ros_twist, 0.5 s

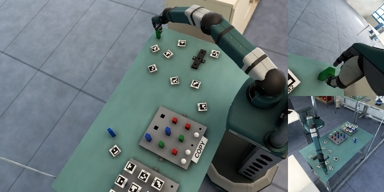R 781 -245 76, 1 4 -100, 92 -40 0, 20, tips 15 22 124, 16 71 125, 6 43 74. Base. Camera 86 622 1322, 36 -31 -88, -82 -55 -15

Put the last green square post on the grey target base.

twist: {linear: {x: 0.000, y: 0.001, z: -0.021}, angular: {x: 0.08, y: -0.05, z: -0.12}}
gripper: {position: 0.011}
thumb: {thumb_x: 0.001, thumb_y: 0.008, thumb_z: -0.003}
index: {index_x: 0.001, index_y: -0.010, index_z: -0.002}
middle: {middle_x: 0.001, middle_y: 0.000, middle_z: -0.002}
cmd_vel: {linear: {x: 0.000, y: 0.000}, angular: {z: 0.000}}
